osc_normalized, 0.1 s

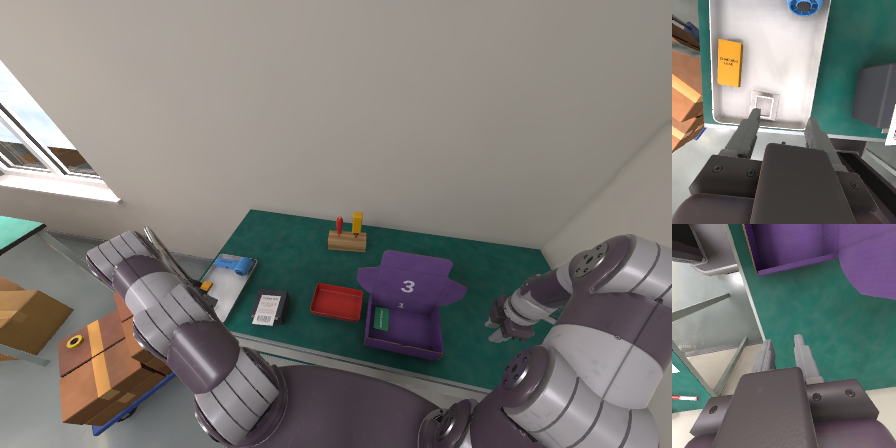R 355 -379 232, 1 -1 -100, 100 -1 1, 30. L 318 579 112, 26 -4 -97, -6 -100 2, 65. Base. Head 12 44. Camera 22 18 904, 70 14 -70, 20 -98 0

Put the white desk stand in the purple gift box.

[0.000, 0.000, 0.000, 0.000, 0.000, 0.000, 0.37, 0.000, 0.059, -0.057, -0.002, -0.006, -0.004, -0.38, 0.000, 0.000, 0.000, 0.000, 0.000]
